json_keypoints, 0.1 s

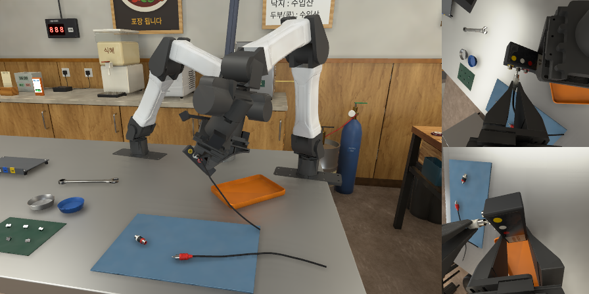R 265 49 80, 43 -10 -90, -79 -53 -32, 39. L 317 50 133, -3 -55 -83, -32 79 -52, 10. Camera 937 318 378, -90 -31 -32, -32 95 -1
{"right": {"points": [212.8, 61.0, 187.6, 287.9, 64.3, 89.5, 241.3, 33.0, 70.7]}, "left": {"points": [319.7, 115.9, 232.5, 311.8, 61.6, 124.7, 321.6, 37.5, 140.4]}}

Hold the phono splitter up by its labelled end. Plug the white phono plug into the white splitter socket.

{"right": {"points": [212.8, 60.9, 187.6, 283.9, 61.5, 87.9, 245.1, 35.5, 72.2]}, "left": {"points": [318.0, 115.8, 231.6, 311.7, 57.6, 126.3, 318.3, 41.5, 136.8]}}
